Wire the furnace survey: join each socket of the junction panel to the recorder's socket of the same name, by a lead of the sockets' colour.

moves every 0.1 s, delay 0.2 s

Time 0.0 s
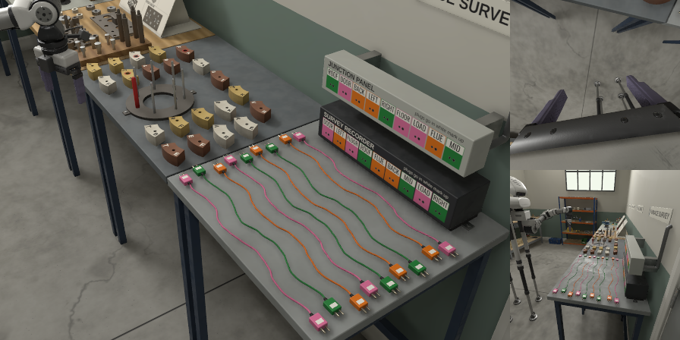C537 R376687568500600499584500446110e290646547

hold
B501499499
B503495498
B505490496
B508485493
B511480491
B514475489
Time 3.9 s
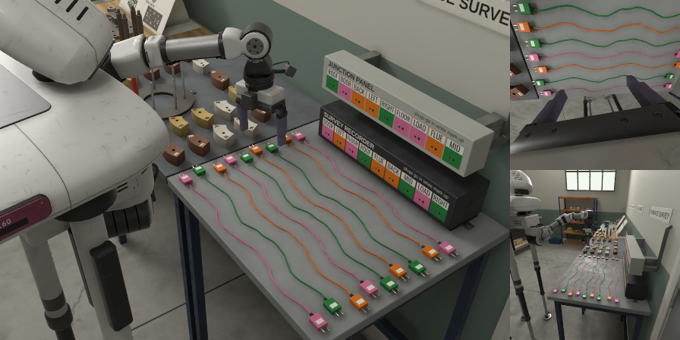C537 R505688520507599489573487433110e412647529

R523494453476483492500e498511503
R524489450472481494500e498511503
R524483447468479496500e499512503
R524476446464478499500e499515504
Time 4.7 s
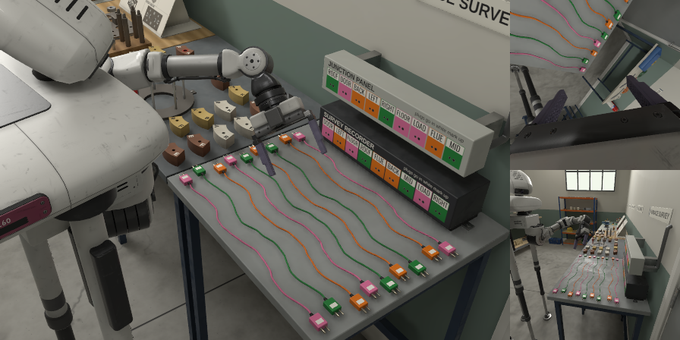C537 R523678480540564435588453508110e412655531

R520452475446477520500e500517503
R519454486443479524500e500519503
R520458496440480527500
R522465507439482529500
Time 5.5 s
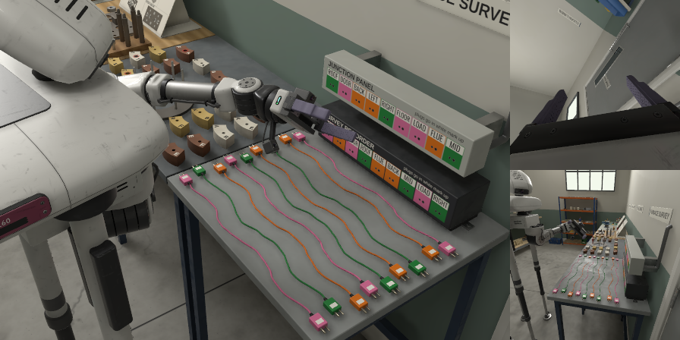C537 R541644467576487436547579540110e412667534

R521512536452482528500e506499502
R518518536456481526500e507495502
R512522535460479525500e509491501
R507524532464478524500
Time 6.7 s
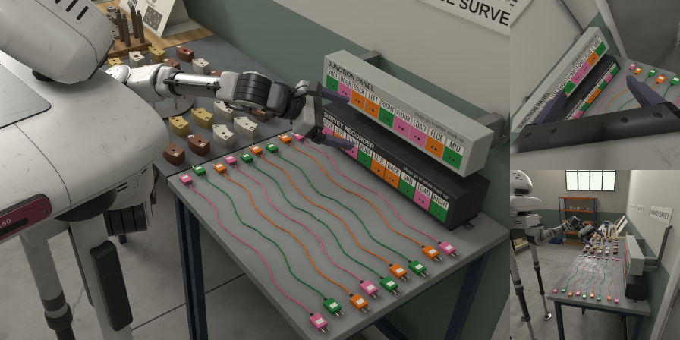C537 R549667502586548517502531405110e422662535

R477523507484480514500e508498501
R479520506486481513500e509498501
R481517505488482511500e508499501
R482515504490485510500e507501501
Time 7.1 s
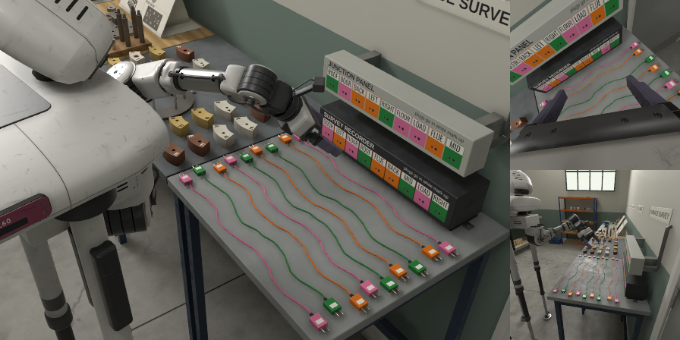C537 R539678506566571525527509404110e426660535

R485512502492488508500e505501501
R488508502494490506500e504499500
R491506501496493505500e503499500
R495503501498496503500e503500500
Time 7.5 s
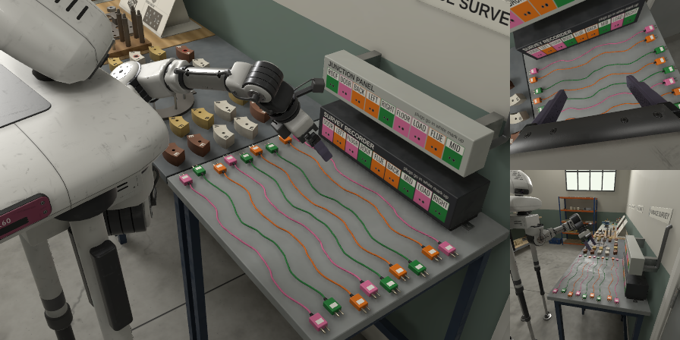C537 R532684508548583527548500412110e428660536

R498501501
hold
hold
hold
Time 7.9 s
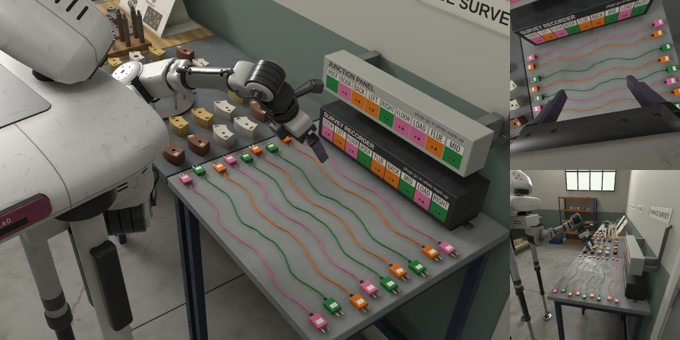C537 R529686508542587527554500416110e429660536

hold
hold
R501500499
hold
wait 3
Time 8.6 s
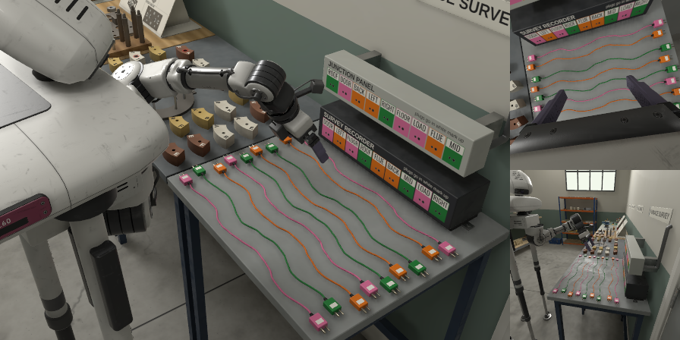C537 R529686508542586527554500416110e429660536

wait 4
R500501506500497500500
R500502514500494500460
R501505527500489500460
R501509538500485500460
R500513544500483500500e497500499
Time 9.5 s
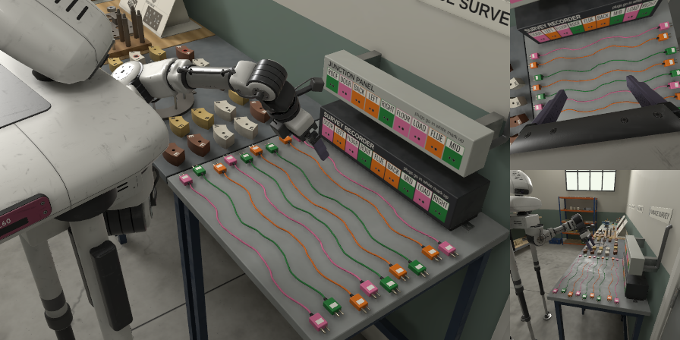C537 R530686512541586529559500419110e429660536

R500515546500482500460
R500517546500481500466
R500518545501481500500
R500520544501481500500
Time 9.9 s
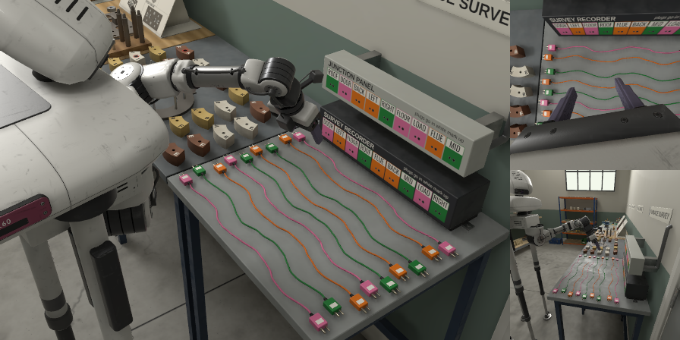C537 R530692531532587538577500437069e428661536

R499520543500481500500e509503501
R499521543500481500500
R499522542501482500500
R500524542501482500500
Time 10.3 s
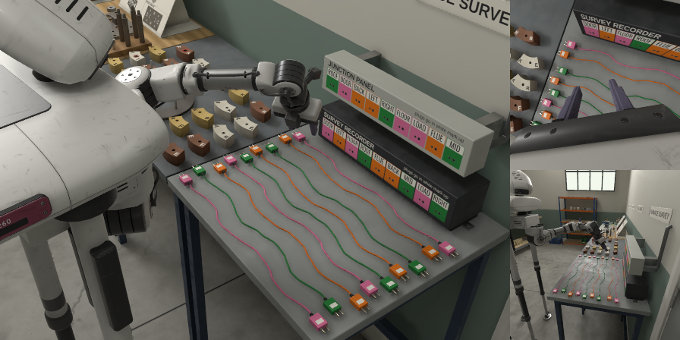C537 R531700550519587546592500461051e431664536

R500524541500481500500
R499524541500481500500e518509501
R499524540501481500500e518507500
R499525540501481500500
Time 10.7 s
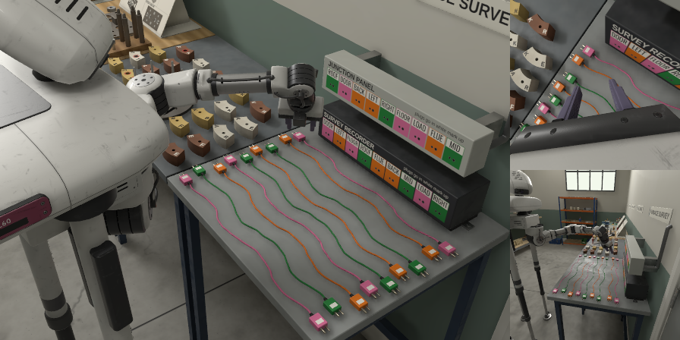C537 R531711567506587549599501488051e437668537

R500526538500482500500
R499527535500483500500
R499525531501484499500
R500521522501488499500
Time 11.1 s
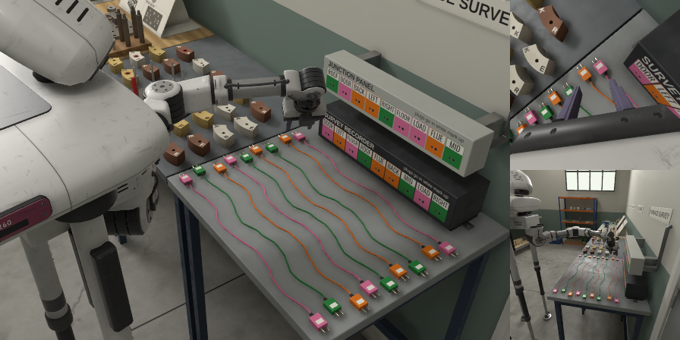C537 R531722584492587549599501515051e446672537

R501514512500492500500
R501507504
hold
R500500500
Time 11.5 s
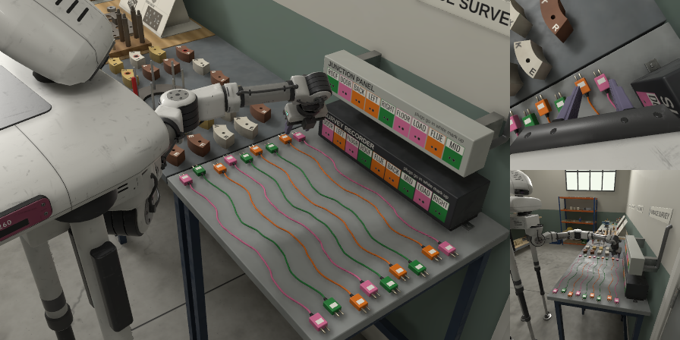C537 R531730592484587547595501531051e454678535

hold
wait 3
R498500500500498500484
R495500500500496500500e499498500
R491500499500492500500e499497500
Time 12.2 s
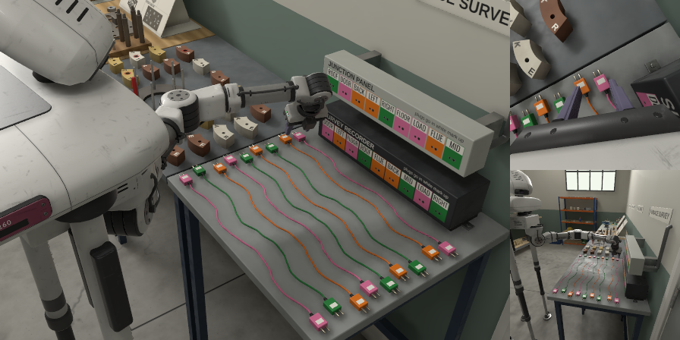C537 R531730592484587547595501531051e455678535

R488501498500488499500e498500500
R486502498500486500500e501500500
R485503499500485500500
R489508499500489500500
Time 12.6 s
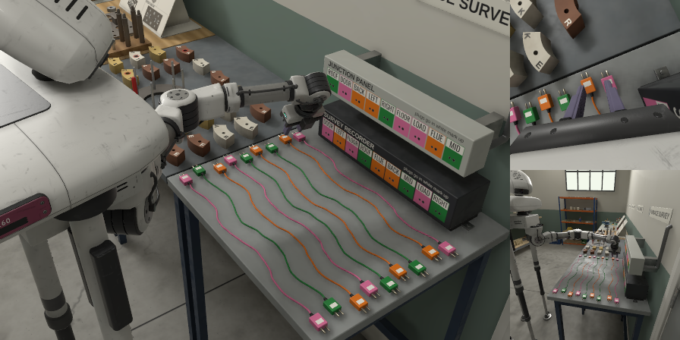C537 R527730592478587545590500544035e454677535

R494515499500494500500
R498517500
R500514500
R500507500
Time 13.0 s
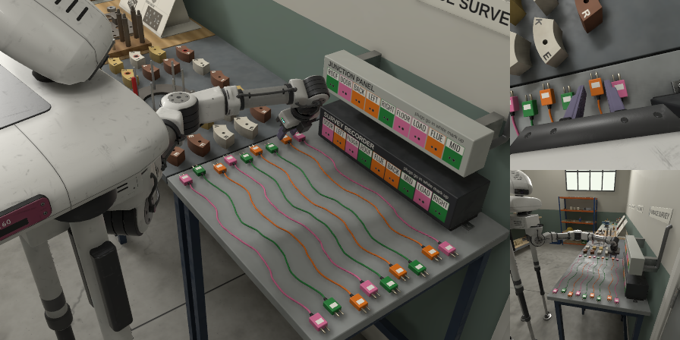C537 R523734592472587541583500555035e455679535

hold
hold
R500500500500500500465
hold
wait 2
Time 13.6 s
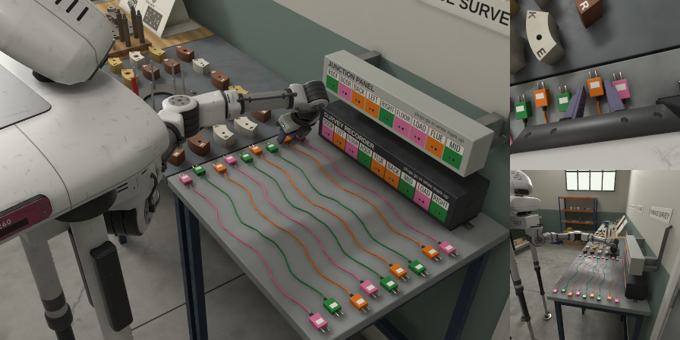C537 R523737592472587542583500555035e455682535

hold
hold
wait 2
R500493500
R501484499500501500500
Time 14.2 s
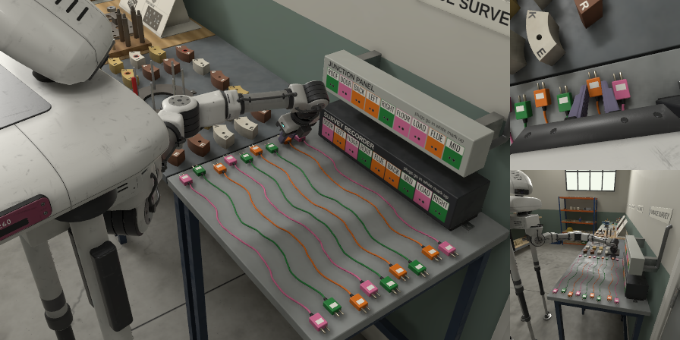C537 R523737592472587542583500555024e455682535

R503473495500507500500
R505465490500513500500e486480503
R508462484500517500500
R512463480500519500500
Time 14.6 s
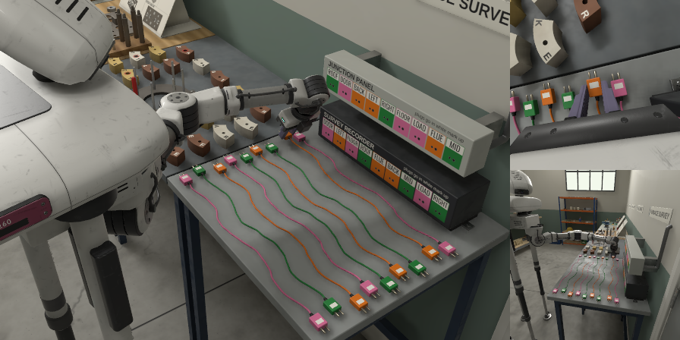C537 R524729590475587544587500549024e452676536

R515467475500519500500
R517469473500519500500e493483500
R519474471499519501500e496484499
R522478469499519501500e500488499
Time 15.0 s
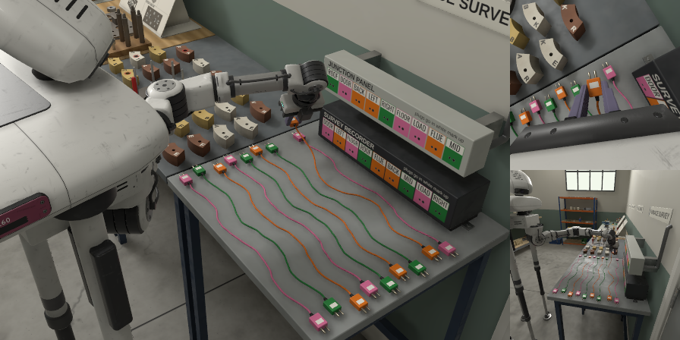C537 R528715583487586548596500527024e447671536

R524486466500520500500e500492499
R525494464500520500500
R526503464499519500500
R527509465499519500500
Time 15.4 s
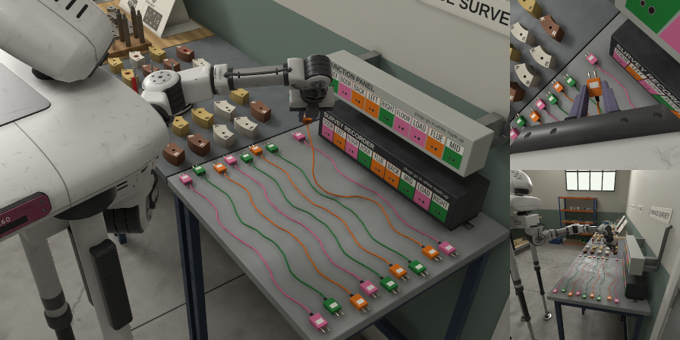C537 R538706567502586550600500495024e447665536

R528514466500519500500e507508500
R528516467500520500500e510505499
R528517468500520500500e511508499
R529518468500519500500e511510499
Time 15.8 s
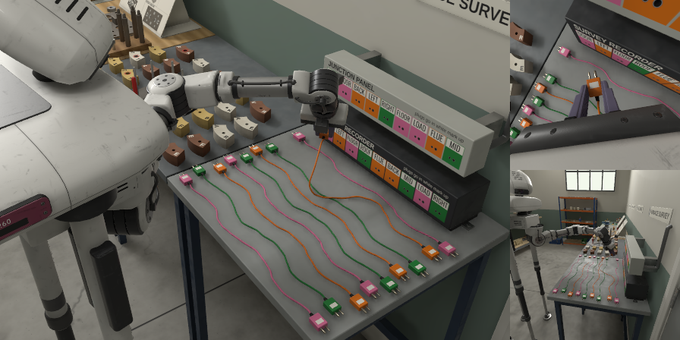C537 R547709554514587548596501471024e450668536

R529519470499519500500
R529521470499520500500
R530522472500520500500
R530522473500519499500e516510497
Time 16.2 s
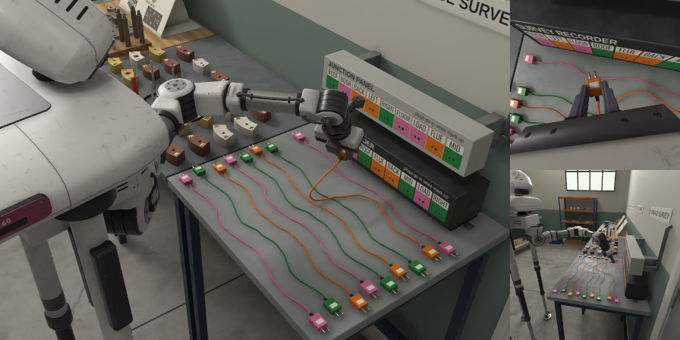C537 R561718538528587540581501441024e457673535

R530521477500518499500
R529519482500517500500
R524513493500512500500
R518507502
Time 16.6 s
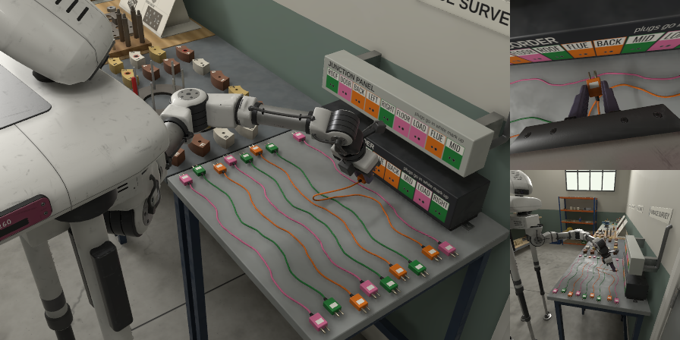C537 R572726528538587532564500423024e462677533

R509502504500501500500
hold
R500499501
hold
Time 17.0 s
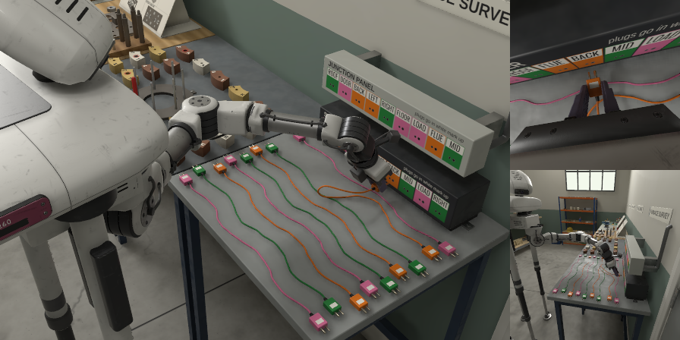C537 R580730527541587528556500417024e467680532

hold
hold
hold
hold
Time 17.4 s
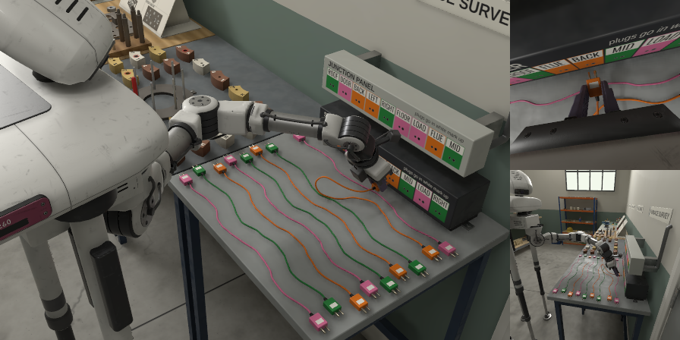C537 R580729527541587528556500417024e467680532

hold
hold
hold
hold
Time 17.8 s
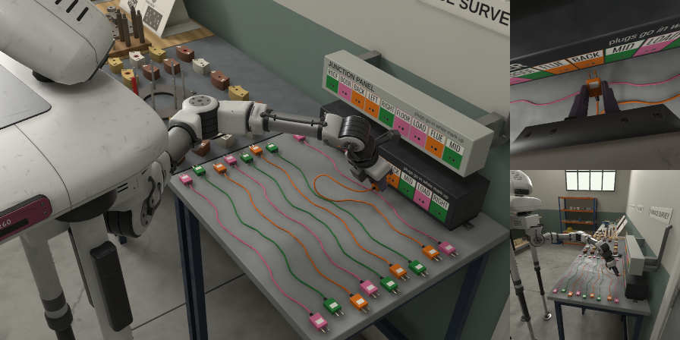C537 R580729527541587528556500417024e467680532

hold
hold
R502499501500501500500
R504499503500502500500
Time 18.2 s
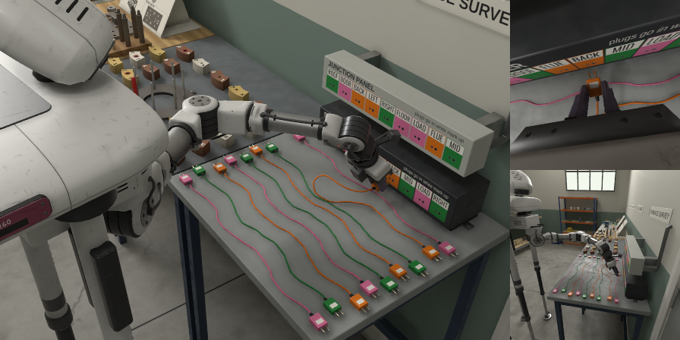C537 R580729527541587528556500417024e467680532

R507499505
R509500506
R509500506500500499500
R509501506
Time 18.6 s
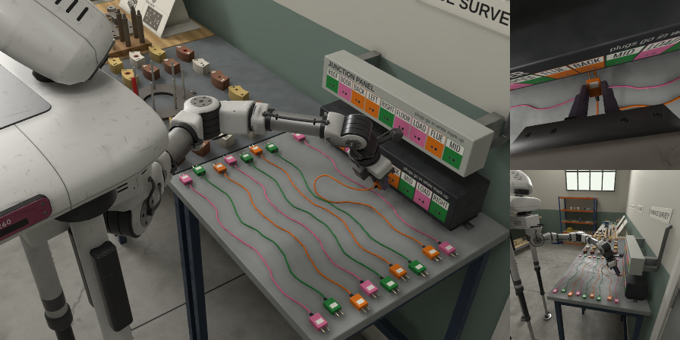C537 R582729529541587527554500416024e468680531

R510502507501500499500e507498497
R509502507501500499500
R509502507
R509503507501500498500
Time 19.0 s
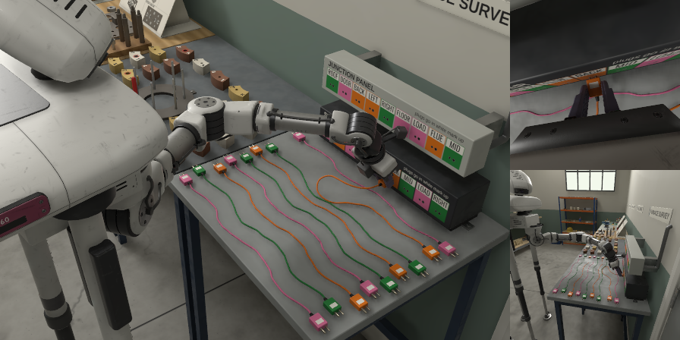C537 R585729531541587527554500416024e471679530

hold
R506503505
R503502502501501499500
R499500500500501500500
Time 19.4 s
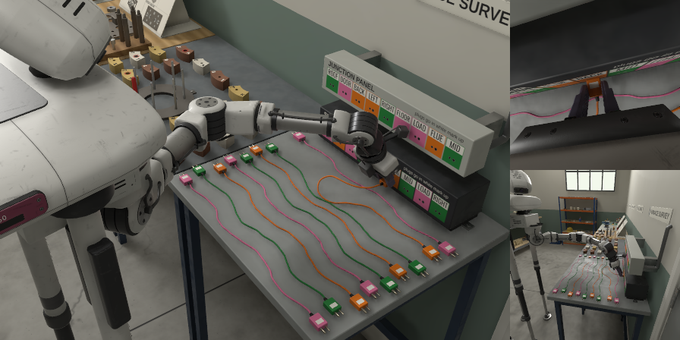C537 R585729531542587527555500416024e472680530

R498500499
hold
hold
hold
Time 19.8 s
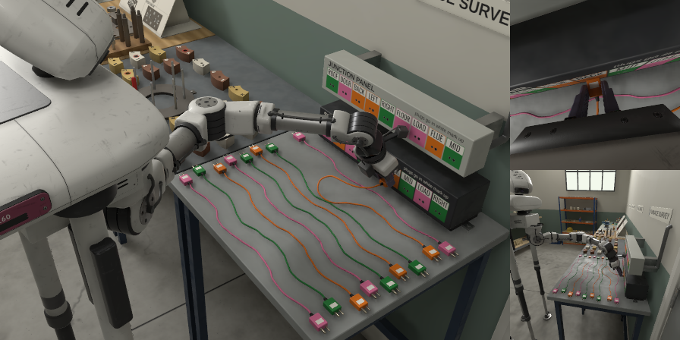C537 R585729531542587527554500416024e471680530

R499500499500500501514
hold
hold
R498500499500500500500
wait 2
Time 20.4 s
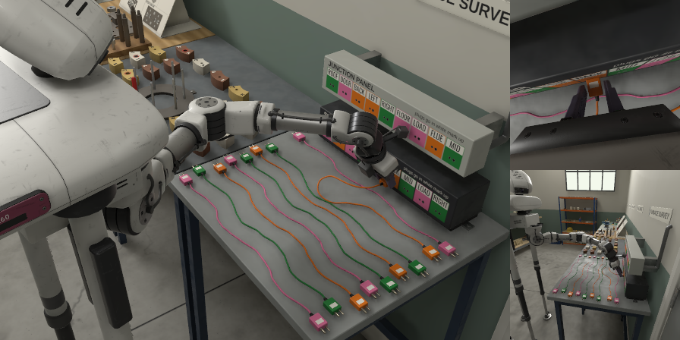C537 R585729531541587527554500416038e471680530

hold
hold
R497494498
R492487498500499500507
R483482505500493500500
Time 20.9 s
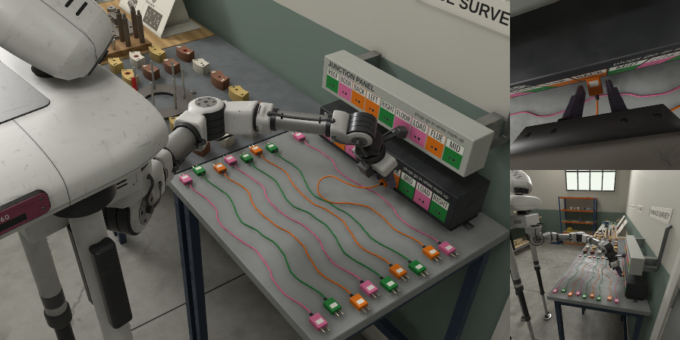C537 R585729531542587527554500416038e471680530

R474482515500486500513
R469484524500483500500
R467488529500481500500e480492507
R467491532500480500500e481493506
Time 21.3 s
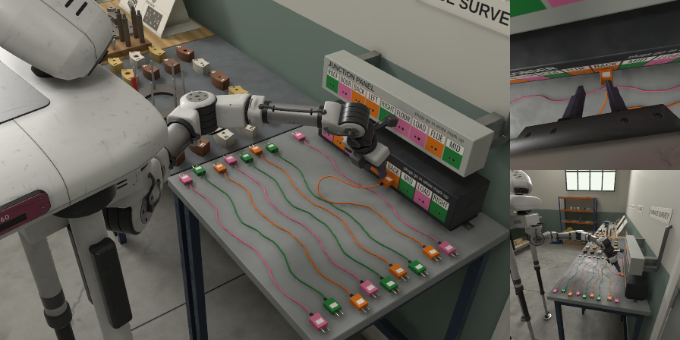C537 R576722535538587532565500424038e467677532

R468493533500480500500
R468493533500481500500
R468495533500481500500e485494503
R468496534500480500500e486492503
